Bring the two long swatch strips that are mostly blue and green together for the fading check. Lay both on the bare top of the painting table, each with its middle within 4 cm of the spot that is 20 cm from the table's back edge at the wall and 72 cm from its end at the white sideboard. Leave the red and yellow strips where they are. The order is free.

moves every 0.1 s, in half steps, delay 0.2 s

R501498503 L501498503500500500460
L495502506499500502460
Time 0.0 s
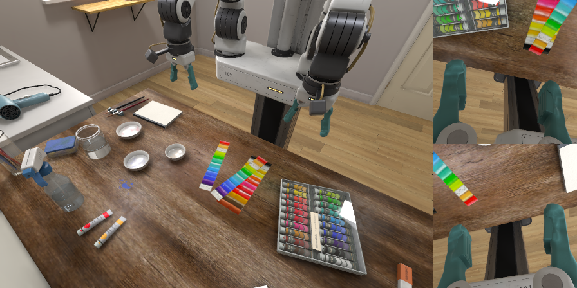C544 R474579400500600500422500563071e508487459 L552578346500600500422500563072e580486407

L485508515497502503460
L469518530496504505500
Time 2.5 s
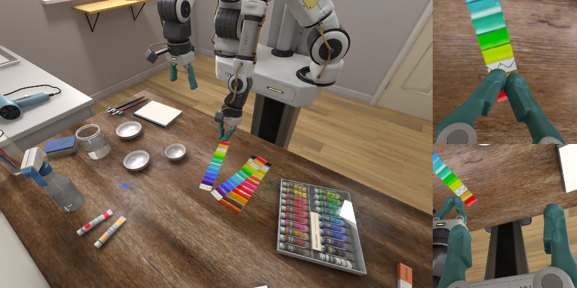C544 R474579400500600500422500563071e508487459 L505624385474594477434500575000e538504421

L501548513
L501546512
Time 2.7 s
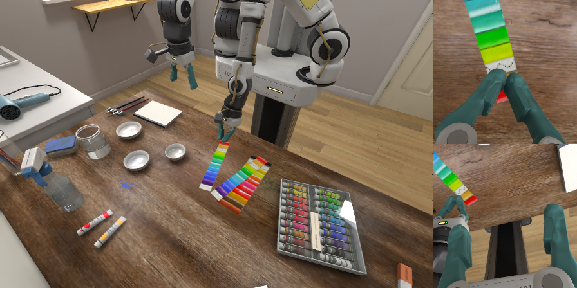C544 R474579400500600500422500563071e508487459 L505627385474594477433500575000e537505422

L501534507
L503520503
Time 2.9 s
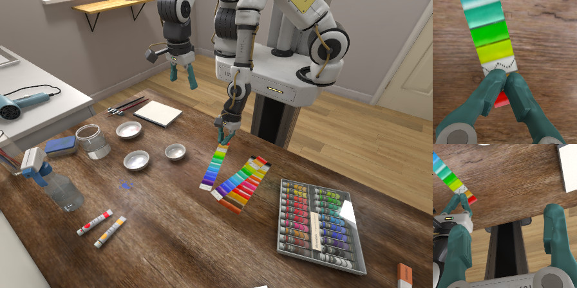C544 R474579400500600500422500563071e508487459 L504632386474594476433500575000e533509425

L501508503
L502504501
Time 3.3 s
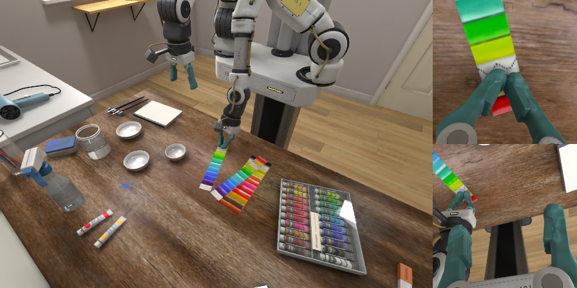C544 R474579400500600500422500563071e508487459 L505636387474594476434500575000e529515427

hold
L501500498500502500500
L498502495
L491502485500504500500
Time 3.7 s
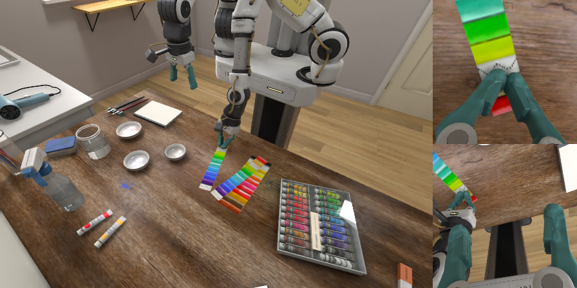C544 R474579400500600500422500563071e508487459 L505636387474594476434500575000e529515427

L486502472500508500500
L479502453500510500500
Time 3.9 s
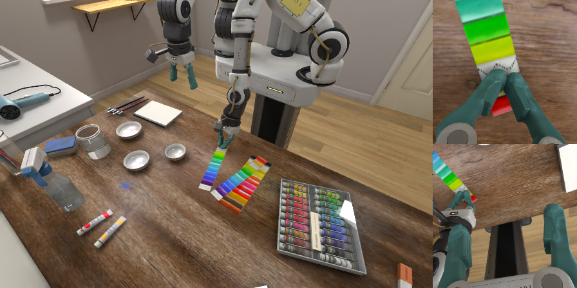C544 R474578400500600500422500563071e508487459 L504636387473594477434500575000e529515426

L473502438500508500500
L467502426500508500500
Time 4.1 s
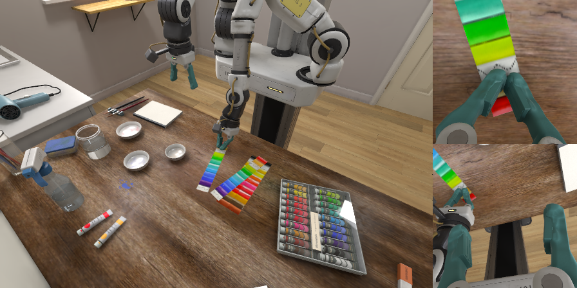C544 R474578400500600500422500563071e508487459 L503636385473594477436500577000e529515424

L464502418500506500500
L464502414500506500500
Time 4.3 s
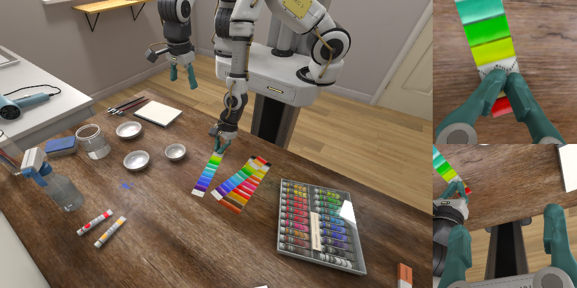C544 R474578400500600500422500563071e508487459 L500636377472594478439500579000e528515413

L465502412500506500500
L467502413499506502500
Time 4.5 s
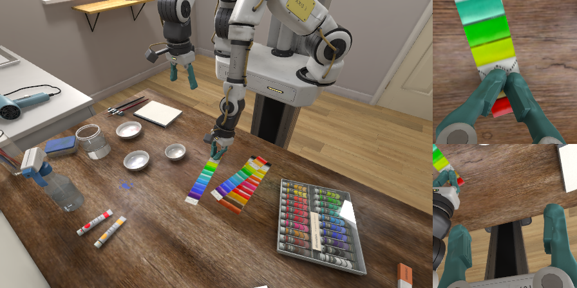C544 R474578400500600500422500563071e508487459 L496636369472594479440500580000e529515403

L469502414499506502500
L470500414499508502500
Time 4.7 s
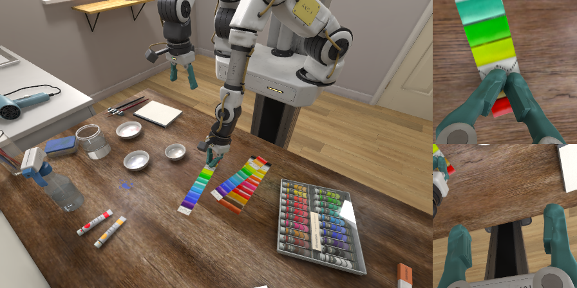C544 R474579400500600500422500563071e508487459 L492636361472594480442500582000e532516391

L476500412500508500500
L481500415500508500500
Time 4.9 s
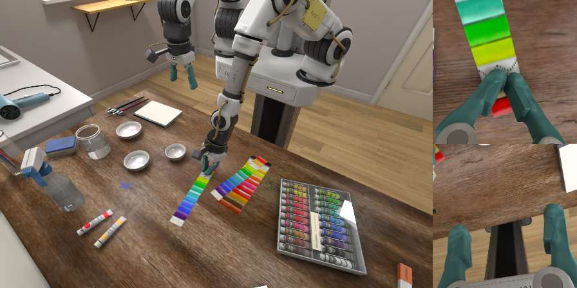C544 R474578400500600500422500563071e508487459 L489636353471594480444500583000e538519379

L490500421499506502500
L494502425499506502500
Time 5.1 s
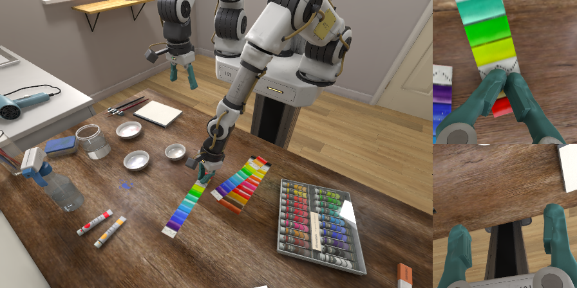C544 R474579400500600500422500563071e508487459 L486636345471594481446501584000e545524368

L498502427499506502500
L502502422500508500500
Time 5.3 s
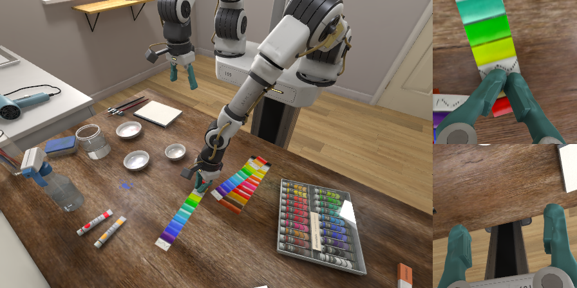C544 R474579400500600500422500563071e508487459 L485636339470594482448500585000e547526365

L505502417500508500500
L509502412500508500500
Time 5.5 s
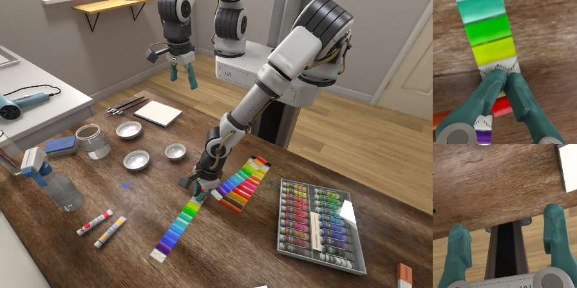C544 R474578400500600500422500563071e508487459 L485636330470594482450500587000e553533358

L511502406499508502500
L512504409499508502500
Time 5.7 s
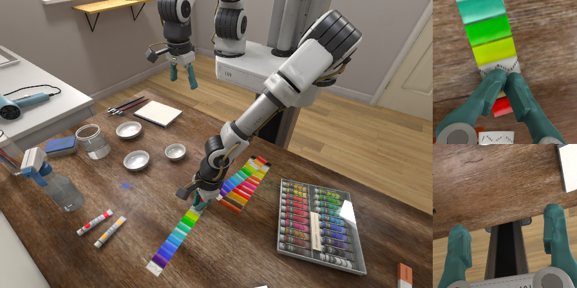C544 R474578400500600500422500563071e508487459 L485636324470594483452500588000e555535356

L514504421499508502500
L510504443
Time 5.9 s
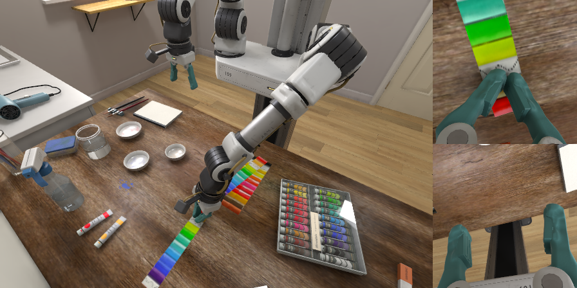C544 R474578400500600500422500563071e508487459 L486636313469594484455500589000e559544352

L508504462
L505504480498502499500
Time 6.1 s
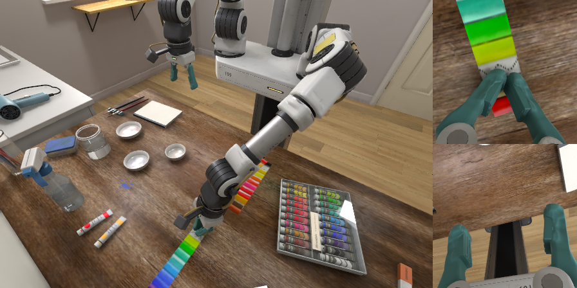C544 R475578400500600500422500563071e508487459 L487636306468594485458500591000e560549351

L504504491
hold
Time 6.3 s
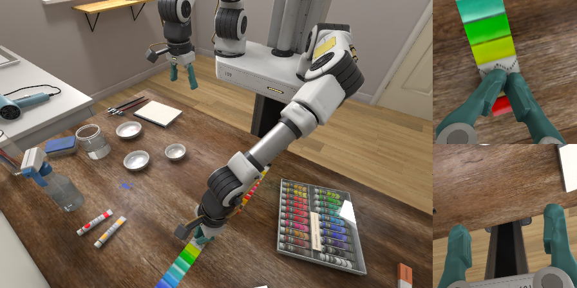C544 R475578400500600500422500563071e508487459 L488636302468593485458500591000e560551351

hold
R505506489497496501460 L502494501
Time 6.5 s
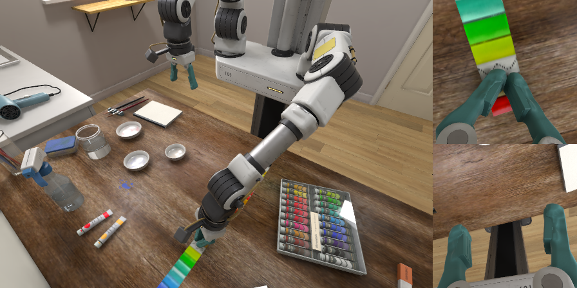C544 R474578400500600500422500563071e508487459 L488636302468593485459500591000e560551351

R511514474496488500460 L502486501500500500522
R520524456493480501460 L505474504
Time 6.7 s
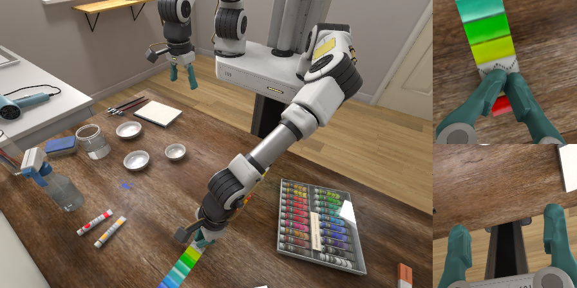C544 R475579399500600500422500562071e508487459 L488636302468593485459500591000e560551351

R526532442490474502500 L511468514
R532540429488468501460 L524462530500498500500
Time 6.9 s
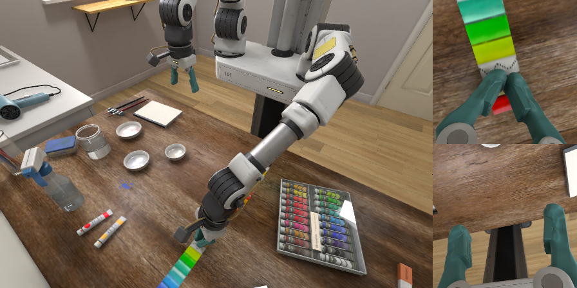C544 R476581396500600499419501559068e508487457 L488634302468593485458500591000e560550351

R535546422486464502465 L537464545
R538550416484462502500 L550470560501496498500
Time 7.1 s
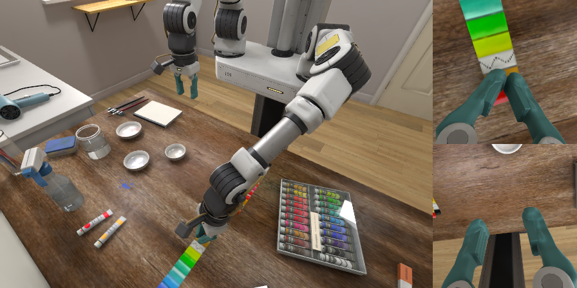C544 R479585388500600495412502548031e506489451 L490630304468593485458500591011e563543351

R539552414484462502500 L557478567501496498500
R536554415484462502500 L561486574500496500500
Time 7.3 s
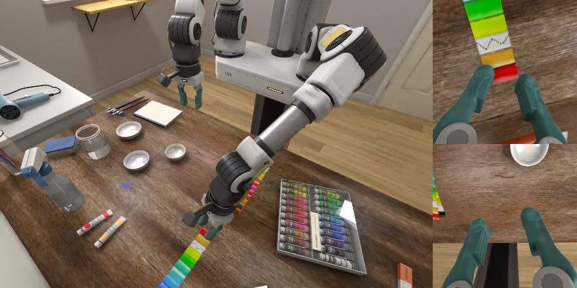C544 R483590380500600490407504536030e504492445 L494627309468593484457500590022e567535352

R538554416484460502500 L562492576502496501500e527434523
R537556418484460502500 L563498574503496499500
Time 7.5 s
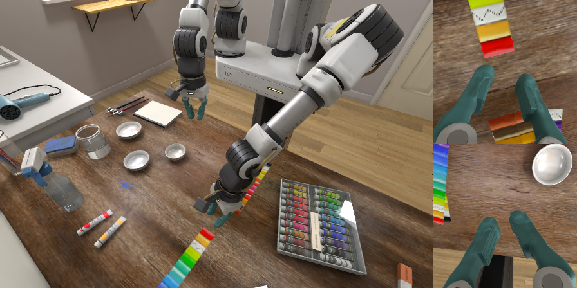C544 R486596371501599486403505524000e502495438 L500626316468593483456501590022e570527354

R537558418484460502500 L561502574503496499500
R533562421484462502500 L556508567501496498500
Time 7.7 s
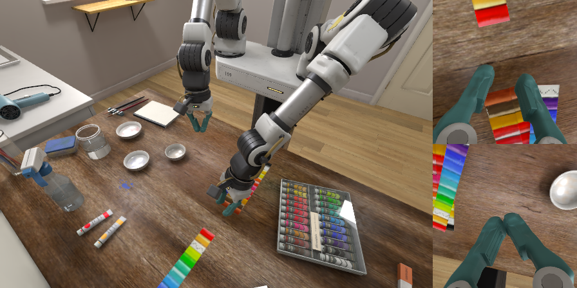C544 R490601363503598482401505510000e501500432 L506625323468593483454500589022e572520357

R534564425484462502500 L544514557
R532568429484462502500 L530518540501498498500
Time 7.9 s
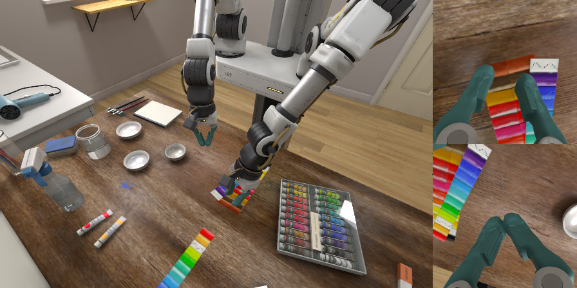C544 R493608355505597478400505497000e499506425 L512626330468593483453500588022e570515361

R530570432484462502500 L517518525
R525568443486466502500 L509512513
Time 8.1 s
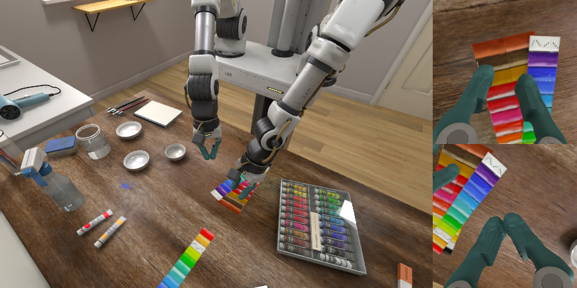C544 R496614348508596474401504484000e497512420 L515628334469593483452500588022e567512364

R518562460486470502500
R511548476488478501500
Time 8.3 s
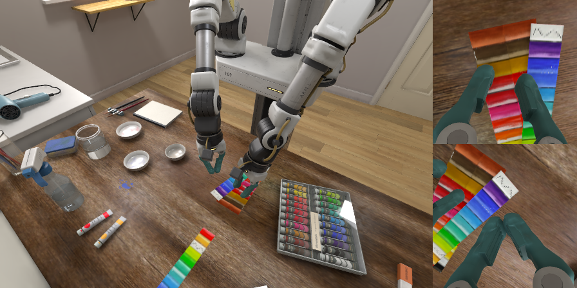C544 R499622341511595471404503472000e495520415 L516630335469594483452500588022e564512365

R505534489493484501500
R501518498496492500500
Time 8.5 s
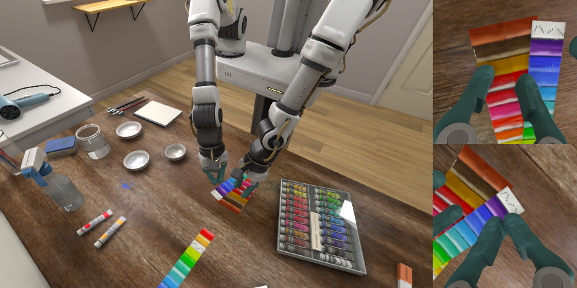C544 R500626339512594469406501465000e495523414 L517630335469594483452500588022e564512365

hold
hold
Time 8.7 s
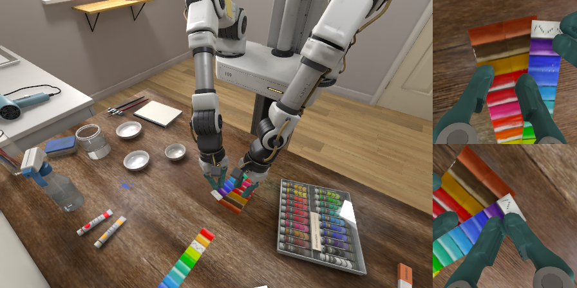C544 R500630338514594468408500461000e493527412 L517630335469594483452500588022e564512365

hold
hold
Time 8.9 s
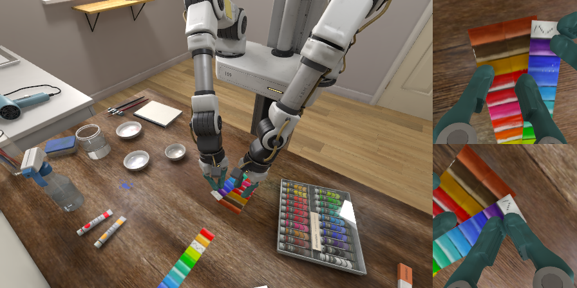C544 R500630338514594467408500461000e493527412 L517630335469594483452500588022e564512365

hold
L500496504
R500496504
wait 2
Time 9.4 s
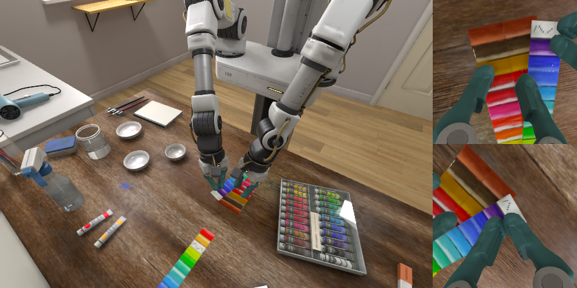C544 R500630338514594467408500461000e492527412 L517629335469594483452500588022e564512365

hold
R500508500 L499508502
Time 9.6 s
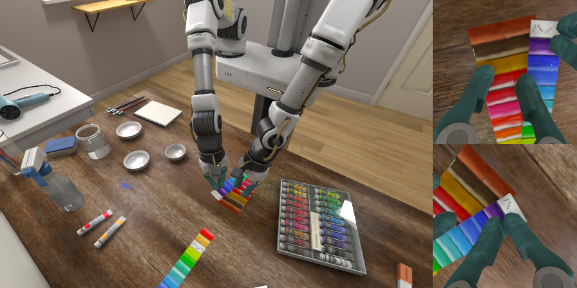C544 R500629338514594467408500461000e492527412 L517629335469594483452500588022e564512365

R498520499 L499518502
R498526499 L499522502
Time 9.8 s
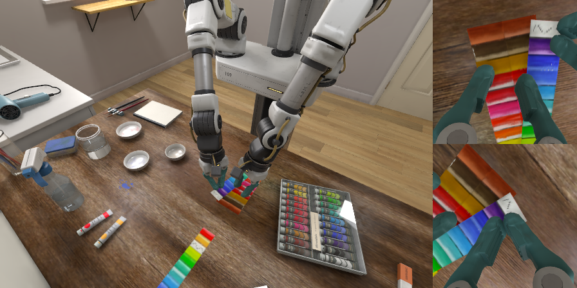C544 R500629338514594467408500461000e492527412 L517629335469594483452500588022e564512365

R497524501 L501522503
R499518502 L501518503
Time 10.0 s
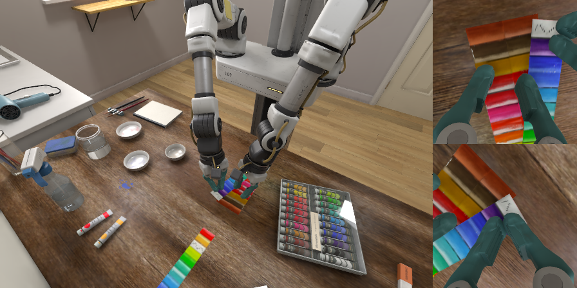C544 R500632338514594468408500461000e492528412 L516632335469594483452500588022e563513365

R501514503 L501516503
L501512503
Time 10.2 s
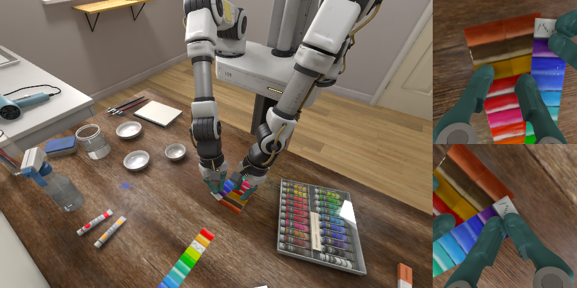C544 R500635338514594468408500461000e492531411 L516634335469594483452500588022e559515365

R501504503 L501508503
L501510503
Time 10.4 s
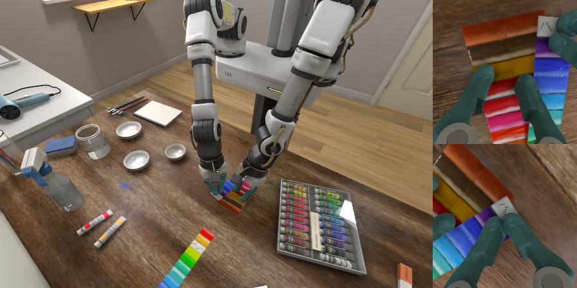C544 R500636338514593467408500461000e492531411 L516635335469594483452500588022e558515365

hold
hold
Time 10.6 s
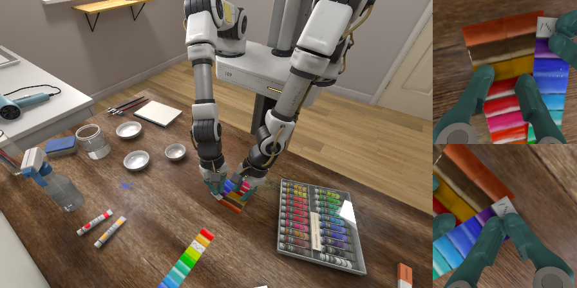C544 R500636338514593467408500461000e492532410 L516635335469593483452500588022e558515365

hold
R496502500
R487502499500496500500
R475502497500492500500
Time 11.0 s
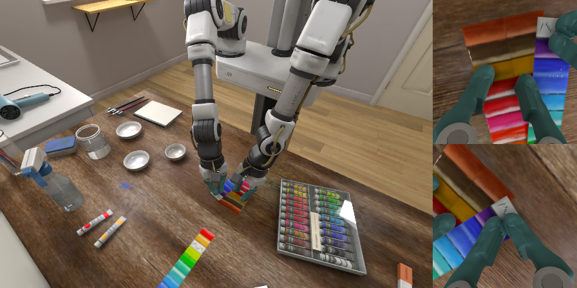C544 R500636338514593467408500461000e492532410 L516635335469593483452500588022e557515365

R465502495500488500500
R455502493502480501500
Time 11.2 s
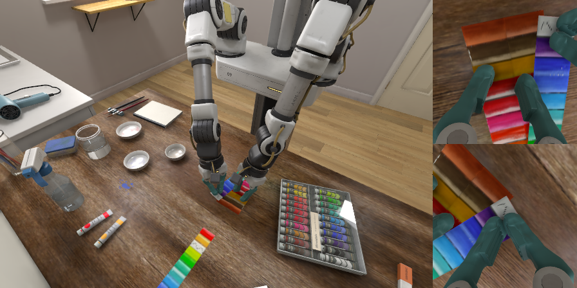C544 R499636338514593467408500460000e491532411 L516635335469593483452500588022e557515365

R453502492500474500500
R450502489500476500500
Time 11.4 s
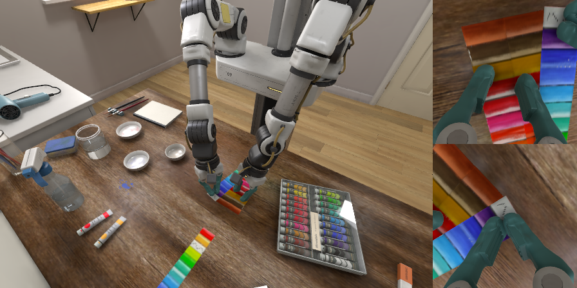C544 R496636337515593468410500457000e489534411 L516635335469593483452500588022e557515365

R452502489500480500500
R460502491500488500500
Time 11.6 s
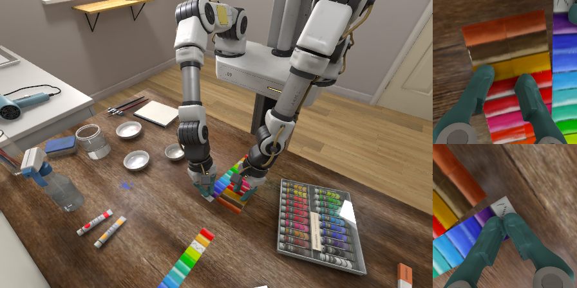C544 R490636336519594470415500447000e483538412 L516635335469593483452500588022e557515365

R474502495500492500500
R486502498
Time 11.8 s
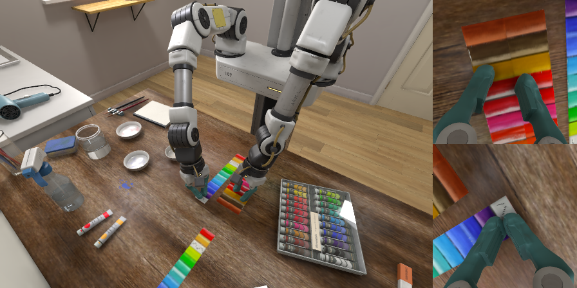C544 R486636335521594471418500442000e481541413 L516635335469593483452500588022e557515365

R494502499
hold
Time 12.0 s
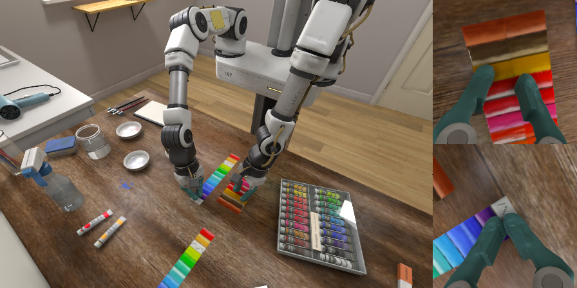C544 R484636334521594472420500440000e481542413 L516635335469593483452500588022e557515365

hold
hold
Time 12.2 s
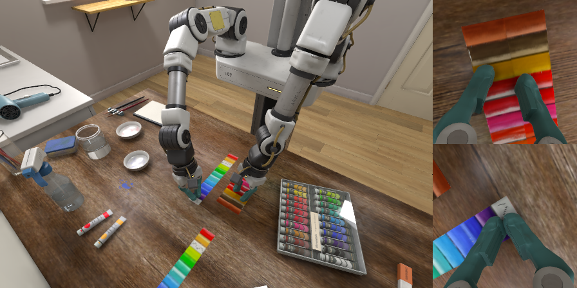C544 R483636334521594472420500440000e481543413 L516635335469593483452500588022e557515365

R499494502 L501498503
R499484502 L501486503500500500490
R499474502 L499472506500498500490
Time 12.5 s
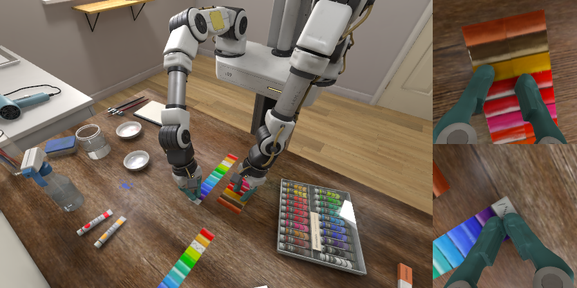C544 R483636334521594472420500440000e481542413 L516635336469593483452500588022e558515365

R499464506 L498464519500498500478
R492454514 L495462541500494500500
